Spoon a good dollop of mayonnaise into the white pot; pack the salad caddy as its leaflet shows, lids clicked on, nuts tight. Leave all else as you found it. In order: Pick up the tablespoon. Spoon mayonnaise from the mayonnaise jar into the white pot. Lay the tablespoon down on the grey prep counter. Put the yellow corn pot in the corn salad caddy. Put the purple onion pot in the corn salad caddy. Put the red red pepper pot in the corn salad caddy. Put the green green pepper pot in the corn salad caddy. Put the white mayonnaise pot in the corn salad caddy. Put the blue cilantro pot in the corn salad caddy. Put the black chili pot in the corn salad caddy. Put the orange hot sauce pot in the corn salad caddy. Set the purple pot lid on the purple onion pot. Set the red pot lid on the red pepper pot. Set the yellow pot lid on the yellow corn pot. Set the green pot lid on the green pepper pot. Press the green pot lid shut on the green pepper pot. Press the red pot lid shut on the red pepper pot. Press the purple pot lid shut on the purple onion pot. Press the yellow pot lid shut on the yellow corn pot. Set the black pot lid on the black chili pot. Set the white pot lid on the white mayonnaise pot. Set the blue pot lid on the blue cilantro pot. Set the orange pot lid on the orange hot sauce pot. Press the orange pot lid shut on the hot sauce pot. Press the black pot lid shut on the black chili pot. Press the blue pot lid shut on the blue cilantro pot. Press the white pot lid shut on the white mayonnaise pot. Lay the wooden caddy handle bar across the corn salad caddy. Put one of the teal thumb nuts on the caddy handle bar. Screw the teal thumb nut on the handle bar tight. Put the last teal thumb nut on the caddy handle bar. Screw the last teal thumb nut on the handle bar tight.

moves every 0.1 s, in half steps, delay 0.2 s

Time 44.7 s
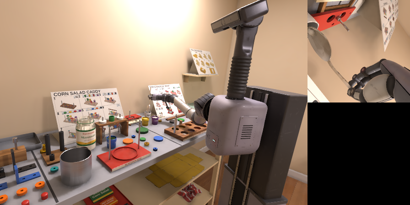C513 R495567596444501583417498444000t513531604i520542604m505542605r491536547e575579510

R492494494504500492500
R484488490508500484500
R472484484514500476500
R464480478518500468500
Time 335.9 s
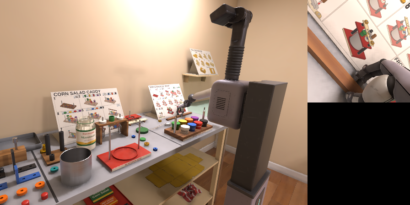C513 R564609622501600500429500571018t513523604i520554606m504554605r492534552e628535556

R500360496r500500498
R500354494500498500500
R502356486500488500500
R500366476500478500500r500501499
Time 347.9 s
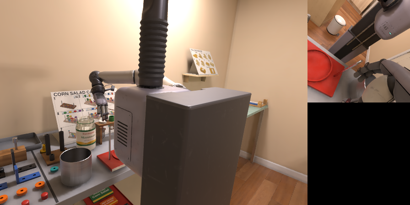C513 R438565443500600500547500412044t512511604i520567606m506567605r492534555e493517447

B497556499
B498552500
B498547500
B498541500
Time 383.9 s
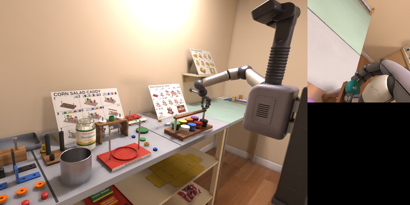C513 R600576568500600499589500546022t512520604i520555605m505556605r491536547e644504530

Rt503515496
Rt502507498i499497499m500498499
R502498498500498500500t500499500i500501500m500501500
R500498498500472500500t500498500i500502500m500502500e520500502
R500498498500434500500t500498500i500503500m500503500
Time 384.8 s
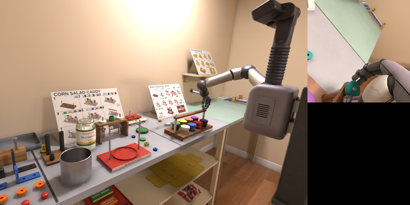C513 R600576569500600499561500579033t512515605i520560605m505561605r492536547e653503529

R496498494500364502500t501500500r500499505
R496498494502364500500t501502500r500500504e620550484
R496498494502364500500
R498498496502366500500
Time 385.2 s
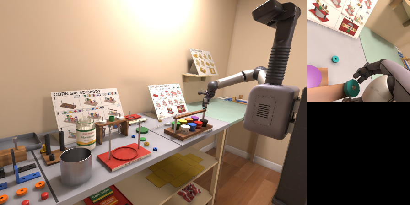C513 R600576568500600499490501600039t512513604i520564605m505564605r492534554e672506528

R498498498502372502500r500500501
R498496498502380502500
R498496500502386504500
R498496500502388502500
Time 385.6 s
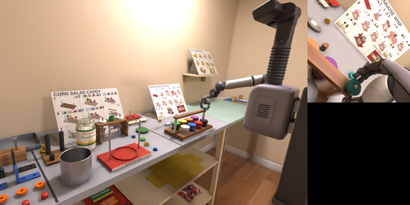C513 R600576567501600498422502563038t513514604i520564605m505564605r492534555e684514525

R500498500502388502500e484526514
R500498498502382502500
R498498496500374502500
R496496496500366504500
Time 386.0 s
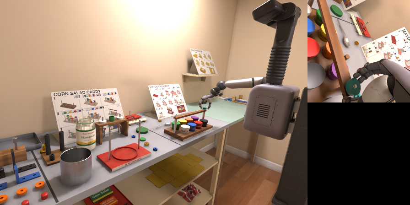C513 R600576568502600499401502514038t513514604i520564605m505564605r492534555e683518526

R494496496498362504500
R494496496498362504500
R496496496498362504500
R498496494498388504500
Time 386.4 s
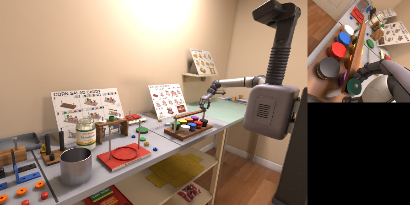C513 R600576568502600500423501436038t513514604i520564605m505564605r492534555e668518532

R498496494498430502500
R500496496500468502500
hold
R502498498
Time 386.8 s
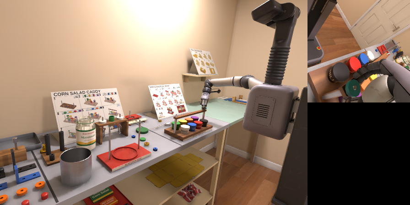C513 R600575568500600499454499411038t513514604i520564605m505564605r492534555e654519534

hold
Rt500505500i500495500m500496500
hold
Rt500505500i500495500m500496500
Rt500504500i500495500m500496500
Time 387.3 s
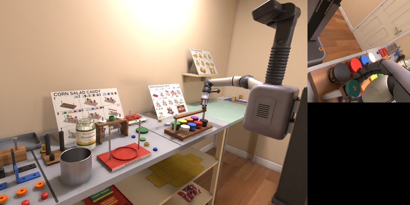C513 R600576568500600499455499411034t513516605i520562605m505563605r492534555e654519534

Rt500504500i500495500m500496500
Rt500499500m500496500
Rt500507498i499497499m500498499
Rt502520494i499491497m500493497r500500498
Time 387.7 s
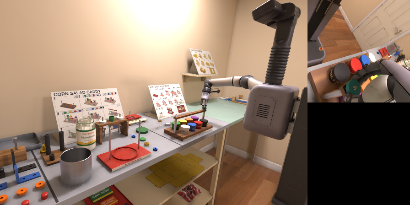C513 R600575568500600499455499411025t513519605i520556605m505557605r492534555e654519534

Rt503532488i498486495m500488495
Rt504532487i498485495m499487495r500500497
R500496496500510500500i498483494m499486494
R500498496500546498500t504524491i498487496m500489496r500500498e550502496
R500498496500586498500t503519494i498489497m500492498r500500498
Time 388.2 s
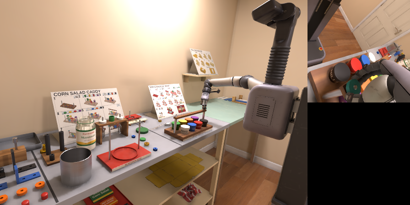C513 R600576568500600499455499411021t512522604i520556605m505556604r492534553e654519534

R500498496502618498500t503517495i498491497m500493498r500500498
R500498496500632500500t503515496i499491498m500494498r500500498
R498498498500636502500r500500498
R498498498500636502500r500501498
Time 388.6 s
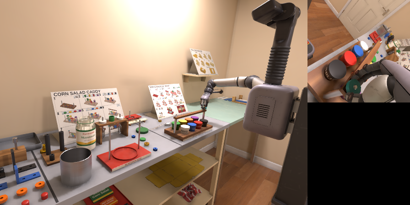C513 R600576568502600500420501440022t512522604i520556605m505557605r492534551e669518532

R498498498500630502500t503516495i498490497m499492497r500501498
R496498498502624504500t502514496m499493498e546458468
R496498498502612504500e508418472
R498498498502600504500t503517495m500493498r500501499e466374470
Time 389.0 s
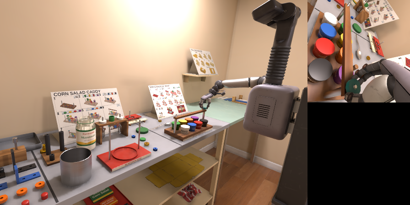C513 R600576568502600499401502510022t513522604i521556605m505557605r492535548e683516526

R500498500500592502500t503520494i498490497e418344464
R502498500500586500500r500501499
R502498500498584500500
R502498500500582500500t503517495i499492498m500494498
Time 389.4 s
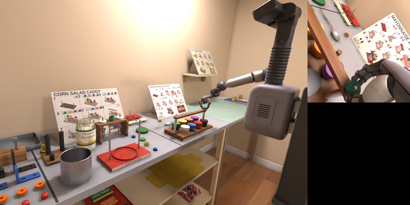C513 R600576568500600500421500561022t512521604i520555605m505556605r492536547e674495521

R502498502500586502500t503514496i499493498m500496498
R502498502502602500500t503513497
R500498502502618500500
R500498500502632500500i499492498m500496499
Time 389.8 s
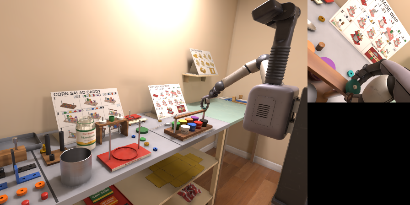C513 R600576568501600499456501590022t513521604i520556605m505556604r492536547e661485518

R500498500502636500500t501518495i499491498m500495499e396502500
R502498500502638500500t501521493i498490497m500494498
R502498500500638500500t501523493i498490497m500493498
R502498500500638500500t502521493m500495498e410540510
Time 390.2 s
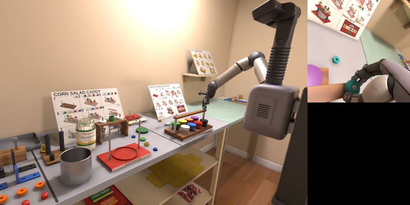C513 R600576568500600500534500594022t513520605i520555605m505555604r492536547e645485518

R502498498500628500500t502520494i499492498
R502498498500592500500t502519495i499493498m500497499
Rt503517495i499494498
R502498498t503516496m500497499
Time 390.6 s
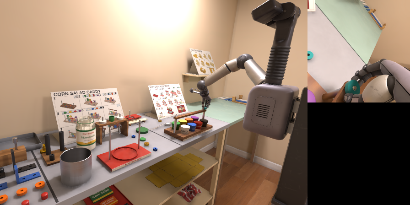C513 R600576568500600500587500550022t512520605i520554605m505555604r492536547e631491519

Rt503514496i499495498m500498499
hold
Rm500497499
Rt501507499i500497500m500498500
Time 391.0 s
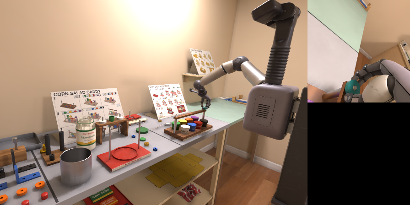C513 R600576568501600500591499542023t512520604i520555605m505556605r492536547e630492519

Rt500500501i500500501m500500501
R502498500498474502500t500498500i500501500m500502500
R502498500498434502500t500498500i500503500m500503500e542474496
R500498498500396500500t500497499i500505499m500504499
R500496496500374500500t500495500i500508500m500507500r500499502e584460492
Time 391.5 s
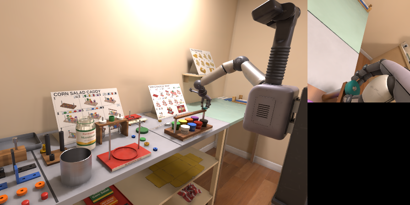C513 R600576568500600500585500553027t512517605i520556605m505557605r492536547e632490519

R498496494500366500500r500499504
R496498494500364500500t500498500r500499504
R496498494500364502500t500501500r500499505e612494500
R496500494500364502500r500499504
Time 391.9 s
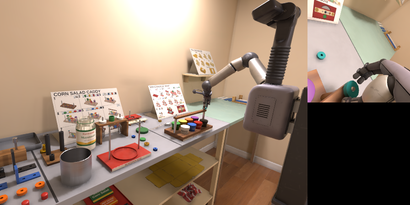C513 R600575569501600500521500598039t512513605i520564605m505564605r492535550e646484518

R498498494500374500500r500499504
R498498494500390500500
R498498494500406500500
R498498498500416502500e544518504
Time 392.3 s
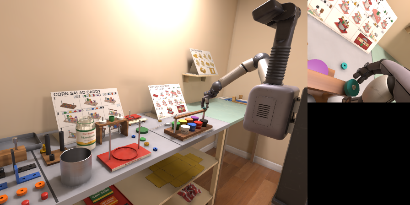C513 R600576568501600499460501592038t512514605i520564605m505564605r492534555e661485518

R498498500502422502500
R498498502502424502500
R498498500502426500500
R500498498502420500500
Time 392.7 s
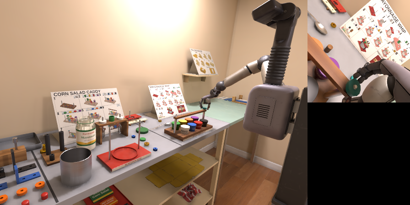C513 R599576568500600499421501561038t512514605i520564605m505564605r492534555e671492520

R500498498502408500500
R500498496500394502500
R502498498500382502500
R502496498500372502500
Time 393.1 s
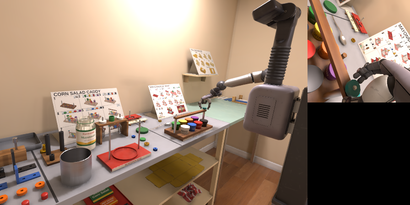C513 R600576568502600499403502523038t512514605i520564605m505564605r492534555e681510525

R500496496500364504500
R496496494500362504500
R496496494500360504500
R496496496498368504500
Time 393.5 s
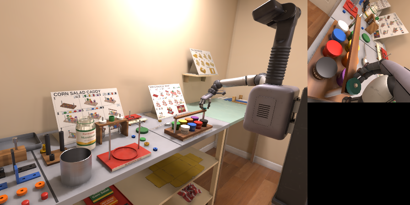C513 R600576568502600500416501445038t512514605i520564605m505564605r492534555e670515531

R496498496498404502500
R498498496498446502500
hold
hold
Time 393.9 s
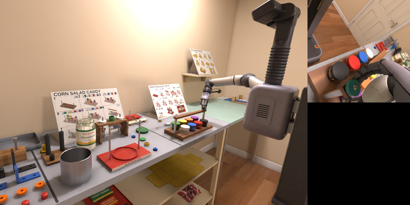C513 R600576568500600499453499412038t512514605i520564605m505564605r492534555e653517534

R502498496
hold
Rt500506500i500495500m500496500
hold
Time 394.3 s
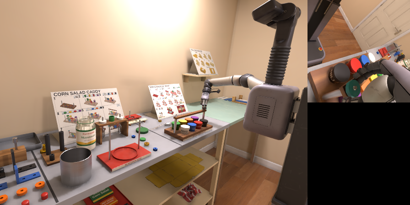C513 R600576568500600499455499411037t512514605i520564605m505564605r492534555e652517534

Ri500495500m500496500
Rt500505500i500495500m500496500
Rt500500499i500496500m500496500
Rt500501499i500499500m500498500
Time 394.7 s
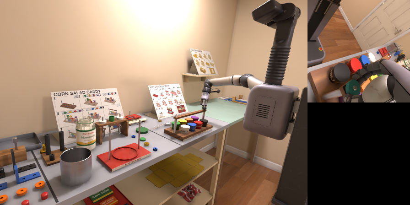C513 R600576568500600499454499411026t512519605i520557605m505559605r492534555e653517534

Rt501510498i499497499m500498499
Rt502519495i499493498m500494498r500500498
Rt502525492i499490497m500491496
Ri499490497r500500497
R498498496500522500500t501523492i499488496m499489496
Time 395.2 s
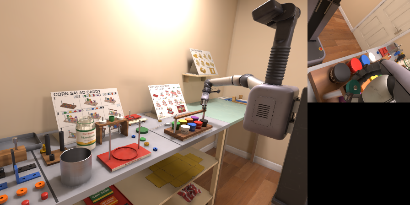C513 R600576568500600499454499411022t513522604i520556605m505557605r492534554e653517534

R498498496502562498500r500500498
R498496498502600498500t502525491i498488496m499489496r500500498
R498496498502624500500t503526490m500488496r500500498e624488476
R498498498500632502500i498487496r500500498
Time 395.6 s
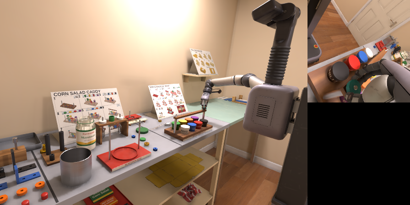C513 R600576568501600500433501426021t512523604i521555605m505557604r492534551e660516533

R498498500500636502500t503524492i498488497r500501498
R498498500500632502500t502522493i498489497m500488496r500501498
R496498500500626502500t502520494m499489496
R496498500502616504500t502517495i498491497m499491497r500501499
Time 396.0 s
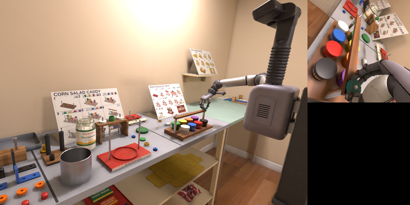C513 R600576567502600500401502490021t513523604i521556605m506558605r492535549e678513528

R496498500502602502500t501514496i499493498m499493498r500501499
R498498502502590502500t501512497i499494499m500494499e432370464
R500498502500582502500t501512497m500495498r500501499
R500498502500576502500i499495499
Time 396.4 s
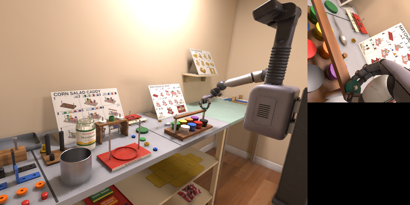C513 R600576567501600500412501547022t512522605i520555605m505557605r492536547e677500523

R502500502500570502500t501512497m500495498
R502498502498566500500t501511498
R502498502500564500500
R502498502500570500500t501511497
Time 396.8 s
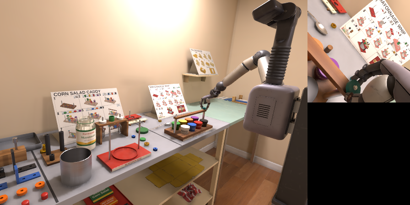C513 R599576567501600499441501580022t513522605i520556605m505557605r492536547e648478511

R502498502502588500500
R502498502502610500500
R502498502502628500500
R502500500500636500500t500514496e416536464
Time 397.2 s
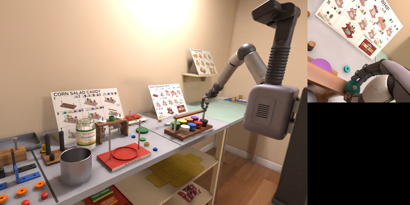C513 R600576568500600499477501597022t514521605i521555605m505556605r492536547e621476498

R502500500500638500500t500516496
R504500498500638500500
R504500498500638500500e458556524
R502500496498628500500t501516496m500497499
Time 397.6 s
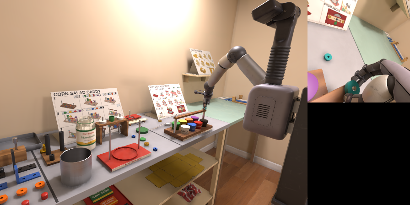C513 R600575568500600501558500582022t512520605i520554605m505555604r492536547e608483493

R502500496498592500500t502515496m500498499
Rt503514497i499497499
hold
hold
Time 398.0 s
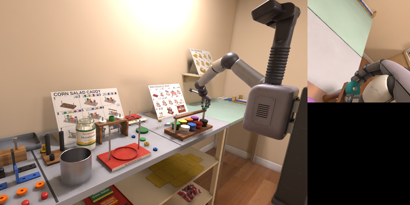C513 R600576568500600501588499547022t511520605i520554605m505556604r492536547e604490498

Rt504515497m500496499
Rt504514497i499496499
Rt502507499i500498500m500498500
Rt499500500i500501500m500501500
